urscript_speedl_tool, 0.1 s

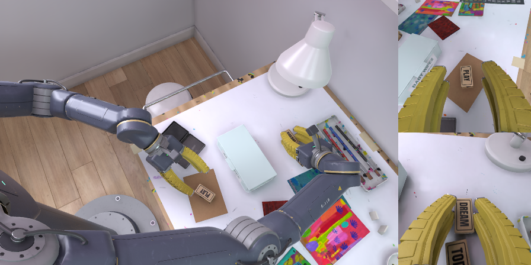R 311 893 392, -33 59 74, 92 0 40, 29. L -6 810 211, 67 59 -45, -56 0 -83, 57. Camera 1681, 0 91 41, 100 0 0

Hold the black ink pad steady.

speedl(in_tool([0.058, -0.013, -0.041, 0.00, 0.00, 0.00]), a=5) # right
rq_move(252) # right
speedl(in_tool([-0.014, -0.017, -0.013, 0.05, 0.25, -0.01]), a=5) # left
rq_move(134) # left
